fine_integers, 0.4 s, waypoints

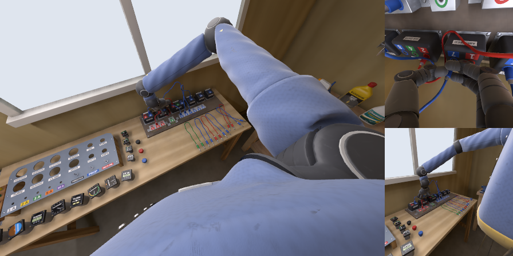R 862 -101 106, 55 -26 -79, 9 96 -25, 0, tips 0 -13 160, 15 2 157, -15 14 163. Base. Head -24 57. Camera 124 -33 863, 50 -22 -84, -40 -92 0
86175,-10079,10551,131,25247,-3563,0,0,-1293,15958,1517,195,15739,-1517,1391,16299,0,0,0,-4109,9875

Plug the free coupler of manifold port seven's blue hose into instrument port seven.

86108,-10101,10201,114,25268,-3578,0,0,886,14410,1517,-893,15035,-1517,-847,14848,-2,-5,1,-4091,9870
